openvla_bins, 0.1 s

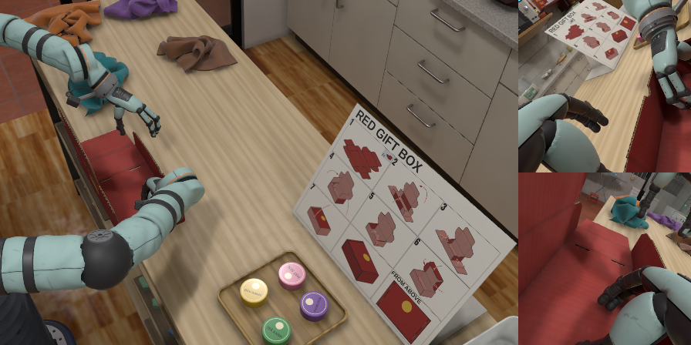R -255 80 1326, -35 68 65, -28 -74 61, 47, tips 14 9 105, 18 67 106, 5 69 105. L -286 -97 1366, 12 78 62, -97 -3 23, 67, tips 13 0 104, 18 -79 105, 4 -80 105. Base. Camera 1897, 0 -68 -74

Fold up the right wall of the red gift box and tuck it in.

128 128 128 128 128 128 146 128 128 128 128 128 128 128 128 128 124 121 135 135 116 128 184 128 127 128 128 128 128 128 129 128 128 128 128
